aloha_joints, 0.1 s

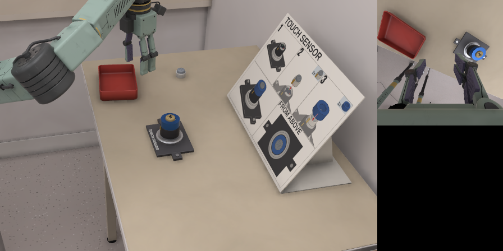R joints 43 117 -66 104 -58 104 23, 622 123 174, 0 0 -100, 73 -68 0, 64. Torso joints 572. Base. Camera 784 -1052 874, -1 79 -61, 100 6 6
[0.753, 2.039, -1.160, 1.813, -1.004, 1.810, 0.406, 0.54, 0.572, 0.000, 0.000, 0.000]

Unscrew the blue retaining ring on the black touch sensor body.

[0.790, 2.059, -1.196, 1.784, -1.004, 1.788, 0.722, 0.54, 0.571, 0.000, 0.000, 0.000]
